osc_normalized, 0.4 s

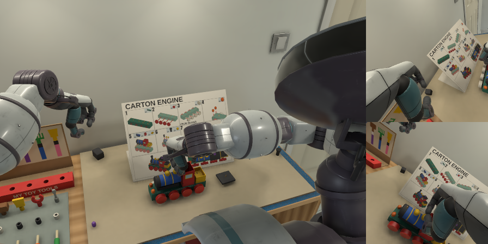R 642 91 121, 7 0 -100, 100 3 7, 0, tips 24 44 133, 28 66 136, 9 54 93. L 779 367 250, -3 -5 -100, -84 54 0, 15, tips 24 -34 133, 26 -83 135, 9 -54 92. Base. Camera -66 326 822, 78 -28 -56, -33 -94 2

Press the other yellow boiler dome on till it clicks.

[0.000, 0.000, -0.025, 0.000, 0.000, 0.000, 1.00, 0.000, 0.017, -0.002, -0.001, -0.006, -0.002, 0.000, 0.000, 0.000, 0.000, 0.000, 0.000, 0.000, 0.000, 0.000, 0.75, 0.000, 0.000, 0.000, 0.000, 0.000, 0.000, 0.000, 0.000, 0.000, 0.000, 0.000, 0.000]
